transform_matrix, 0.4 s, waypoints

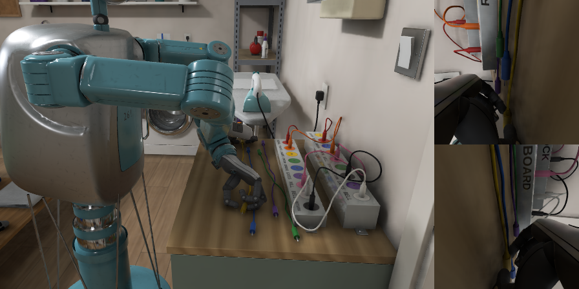R 459 -181 1, -11 -73 -68, 98 -20 7, 9, tips 16 30 106, 18 64 108, 6 44 74. L 460 267 2, 5 73 -68, -100 0 -7, 10, tips 16 -30 106, 18 -65 108, 7 -44 74. Base. Camera 445 -842 436, -7 93 -37, 100 7 0
right matrix: 0.186 0.977 -0.106 0.459 0.655 -0.204 -0.728 -0.181 -0.733 0.066 -0.677 0.001; gripper: 0.009; thumb: 0.016 0.030 0.106; index: 0.018 0.064 0.108; middle: 0.006 0.044 0.074
left matrix: 0.056 -0.997 0.048 0.460 -0.684 -0.004 0.730 0.267 -0.728 -0.074 -0.682 0.002; gripper: 0.010; thumb: 0.016 -0.030 0.106; index: 0.018 -0.065 0.108; middle: 0.007 -0.044 0.074
base: 0.000 0.000 0.000

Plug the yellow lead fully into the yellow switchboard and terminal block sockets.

right matrix: 0.186 0.977 -0.105 0.459 0.656 -0.203 -0.727 -0.181 -0.732 0.067 -0.678 -0.001; gripper: 0.006; thumb: 0.018 0.033 0.107; index: 0.018 0.060 0.108; middle: 0.006 0.044 0.075
left matrix: 0.056 -0.997 0.049 0.461 -0.684 -0.003 0.729 0.268 -0.727 -0.074 -0.682 0.000; gripper: 0.006; thumb: 0.019 -0.033 0.106; index: 0.018 -0.061 0.108
